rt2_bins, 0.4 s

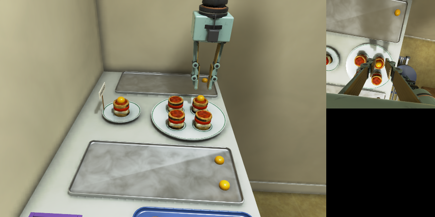R 494 -462 116, 1 0 -100, -100 -3 -1, 36. Camera 621 340 521, 2 -83 -55, -100 -4 3

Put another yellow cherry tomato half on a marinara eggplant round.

0 114 54 114 128 128 128 202
